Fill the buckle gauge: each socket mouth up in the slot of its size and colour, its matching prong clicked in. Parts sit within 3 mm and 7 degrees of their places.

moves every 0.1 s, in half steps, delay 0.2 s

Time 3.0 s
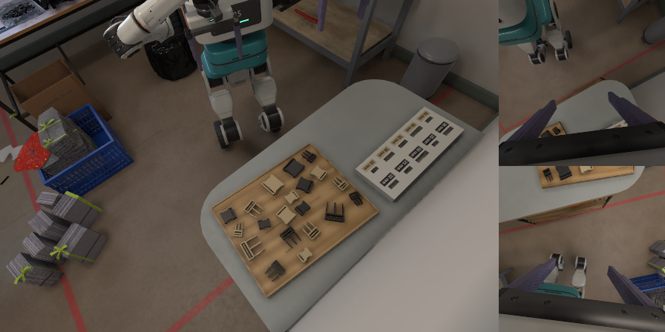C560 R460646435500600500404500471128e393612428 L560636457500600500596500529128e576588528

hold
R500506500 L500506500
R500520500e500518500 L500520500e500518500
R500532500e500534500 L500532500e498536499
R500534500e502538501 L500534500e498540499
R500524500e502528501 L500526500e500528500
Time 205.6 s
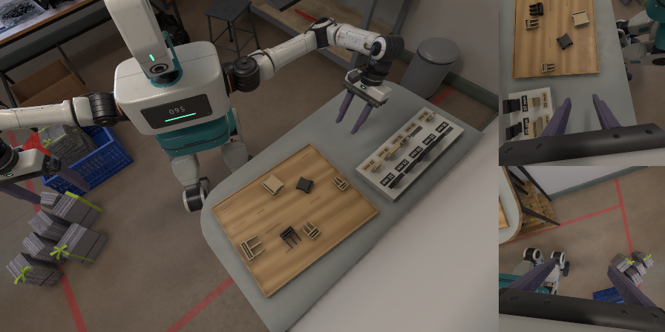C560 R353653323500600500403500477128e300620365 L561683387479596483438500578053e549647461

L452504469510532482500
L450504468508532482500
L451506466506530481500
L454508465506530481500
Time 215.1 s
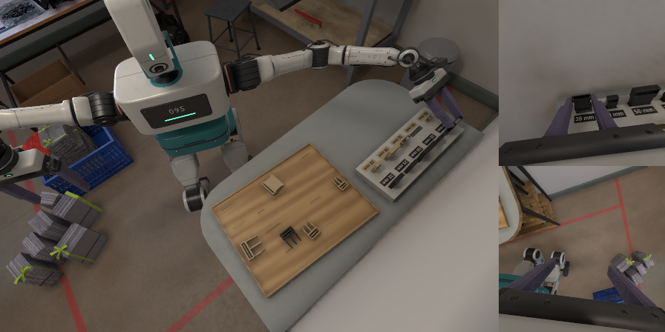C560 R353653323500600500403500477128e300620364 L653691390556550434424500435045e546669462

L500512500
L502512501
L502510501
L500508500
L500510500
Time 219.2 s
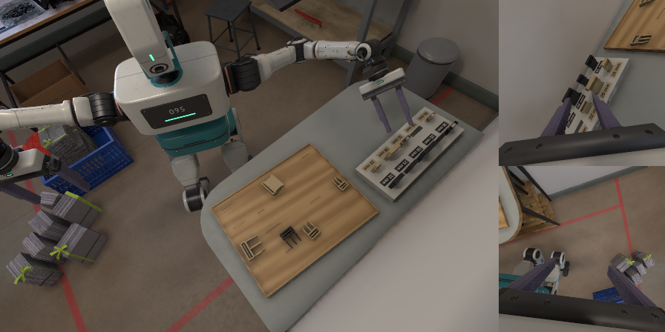C560 R353653323500600500403500477128e300620364 L604683382536556425419558504053e530675480

L436498462515526480500e508488497
L436498462515528480500e511486494
L436498462517528481500e517484492
L434498461517528481500e521482487
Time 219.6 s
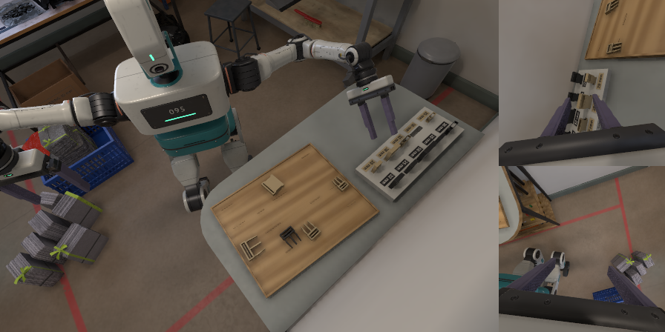C560 R353653323500600500403500477128e300620364 L587682373529560426434569530053e531673480

L434500461517526481500e524478484
L437502460517526481500e527476481
L437502460517526481500e531480472
L437500458516528478500
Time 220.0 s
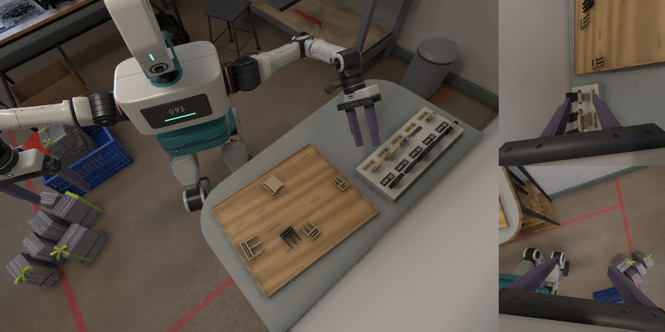C560 R353653323500600500403500477128e300620364 L573682365524566429453572551053e535669478

L437500458516528478500
L437502458517526481500
L437504458517526481500
L437504458515526480500
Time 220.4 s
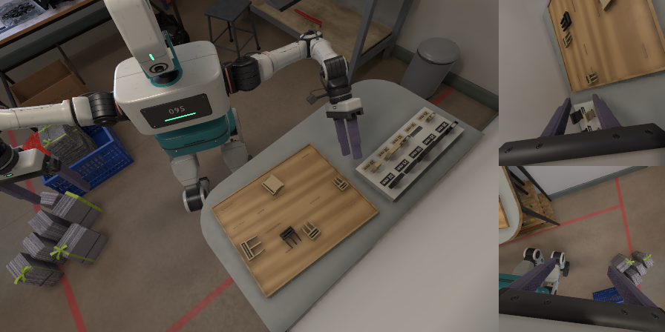C560 R353653323500600500403500477128e300620364 L561682357521570432474571565053e542663471

L438504456515526480500
L439504455517528481500
L439508455517528481500
L441508455516526478500
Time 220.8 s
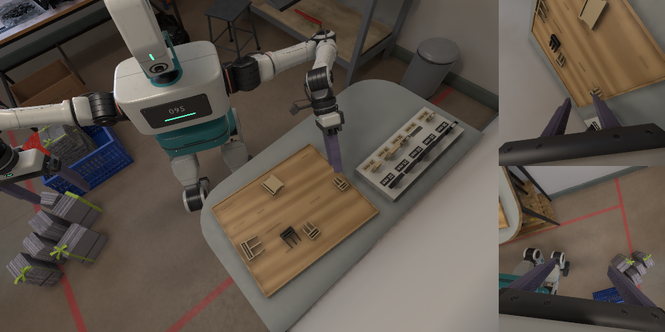C560 R353653323500600500403500477128e300620364 L545683347519576438501563577053e551656458

L441508455516526478500
L441508454517526481500
L441510454517526481500
L442510452517526481500e499466395
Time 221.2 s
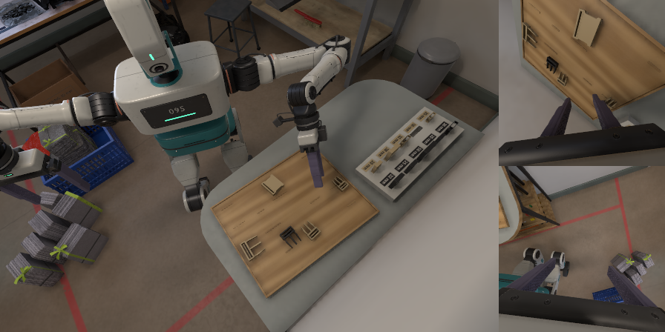C560 R353653323500600500403500477128e300620364 L534684339520580443524553582053e557649437

L445512451515526480500
L447512451516526478500
L448518450517526479500
L451520447515528480500
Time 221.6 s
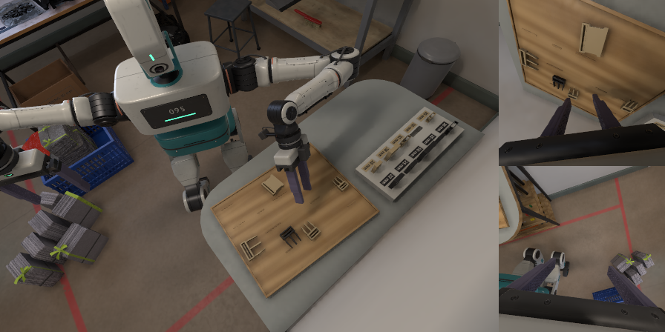C560 R353653323500600500403500477128e300620364 L521686328521584449547537580053e557642414

L458526445515528480500
L467528445515526480500
L477528451513522484500
L490528461510518487500
